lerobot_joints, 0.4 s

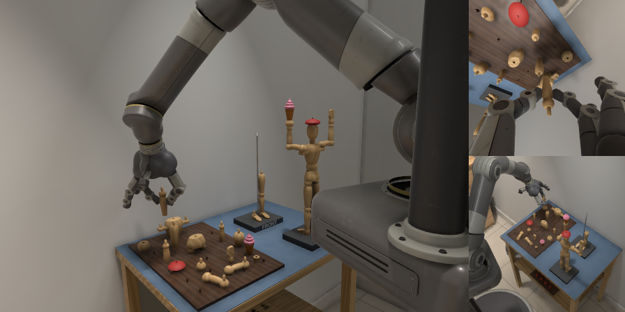R joints -40 40 3 95 -52 47 -1, 609 345 172, 40 -16 -90, 50 87 6, 15, tips 0 -20 175, 30 98 175, 0 19 177, -30 94 176. Torso joints 791. Camera -278 472 454, 91 -36 -19, -37 -93 -3
{"j1.pos": -39.5, "j2.pos": 39.9, "j3.pos": 2.8, "j4.pos": 94.6, "j5.pos": -51.9, "j6.pos": 47.1, "j7.pos": -0.6, "grip.pos": 10, "thumb_x.pos": 0.0, "thumb_y.pos": -19.7, "thumb_z.pos": 175.4, "index_x.pos": 30.3, "index_y.pos": 97.6, "index_z.pos": 175.3, "middle_x.pos": 0.0, "middle_y.pos": 19.1, "middle_z.pos": 177.4, "ring_x.pos": -30.3, "ring_y.pos": 94.3, "ring_z.pos": 175.9, "t1.pos": 791.4}

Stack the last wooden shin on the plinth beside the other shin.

{"j1.pos": -34.1, "j2.pos": 34.3, "j3.pos": 0.4, "j4.pos": 100.7, "j5.pos": -49.9, "j6.pos": 46.1, "j7.pos": -0.1, "grip.pos": 1, "thumb_x.pos": 0.0, "thumb_y.pos": -9.8, "thumb_z.pos": 171.1, "index_x.pos": 30.3, "index_y.pos": 94.3, "index_z.pos": 176.3, "middle_x.pos": 0.0, "middle_y.pos": 2.4, "middle_z.pos": 170.9, "ring_x.pos": -30.3, "ring_y.pos": 94.2, "ring_z.pos": 175.9, "t1.pos": 791.4}
